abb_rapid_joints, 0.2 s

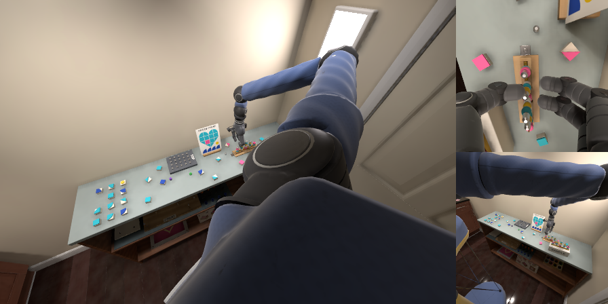R joints 55 94 -85 100 -61 -3 135, 443 -787 99, 0 0 -100, 78 -63 0, 19, tips 0 -22 158, 15 20 160, -15 19 160. Torso joints 915. Base. Head -58 48. Camera 94 -79 879, 35 -57 -75, -85 -52 0
MoveAbsJ [55.2,93.7,-84.7,100.4,-60.8,-3.5,135.1], vmax, fine, tool0;
g_MoveTo 19.0;
Set_thumb [0.0,-21.6,158.3];
Set_index [15.2,20.4,160.3];
Set_middle [-15.2,19.4,159.7];
Set_torso [915.3];
Set_base [0.0,0.0,0.0];
Set_head [-58.5,48.0];

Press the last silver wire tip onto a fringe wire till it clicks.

MoveAbsJ [54.9,89.7,-84.1,100.9,-61.5,-5.8,149.4], vmax, fine, tool0;
g_MoveTo 18.9;
Set_thumb [0.0,-21.4,159.1];
Set_index [15.2,20.5,160.3];
Set_middle [-15.2,19.7,159.8];
Set_base [0.1,0.0,0.0];
